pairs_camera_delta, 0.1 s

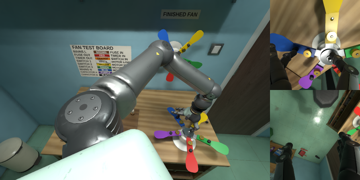R 540 323 134, 0 74 67, -44 -60 66, 126, tips 0 -75 145, 23 74 147, 0 74 147, -23 74 147. L 319 210 747, -4 67 74, 53 64 -55, 93, tips 0 51 144, 23 -103 129, 0 -59 144, -23 -102 130. Base. Head 64 42. Camera 789, 0 -74 -67

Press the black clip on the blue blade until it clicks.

R: position x=+2 y=-1 z=+2 rotation rx=-0.2 ry=-0.1 rz=+0.1 | L: position x=-1 y=+14 z=+12 rotation rx=-1.1 ry=+0.2 rz=+0.0 grip=-15 thumb thumb_x=+0 thumb_y=+2 thumb_z=+0 index index_x=+0 index_y=+0 index_z=+0 middle middle_x=+0 middle_y=+14 middle_z=+4 ring ring_x=+0 ring_y=-2 ring_z=-1 | base forward=+0 left=+0 turn_left=+0.0
